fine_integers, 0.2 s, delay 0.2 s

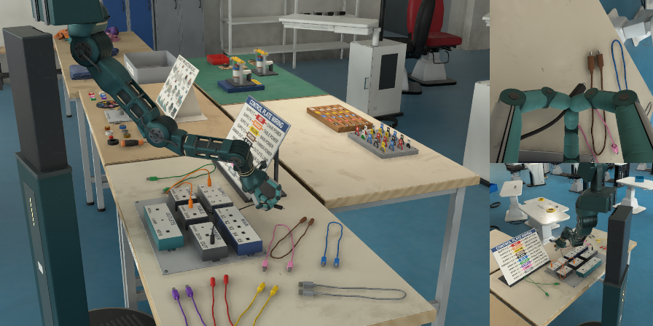R 508 -411 875, 44 -45 -78, -23 -89 39, 2, tips 0 -10 136, 5 3 134, -10 6 136. Base. Camera -607 -1788 1744, 54 75 -37, 81 -58 0
50769,-41102,87494,25943,-1670,6872,193,0,-1001,13575,533,308,13408,-1007,581,13552,0,0,0

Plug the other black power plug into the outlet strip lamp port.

42159,-44329,91591,24553,6609,5625,0,0,-251,13134,-118,-43,12963,-54,30,12910,-1,0,1
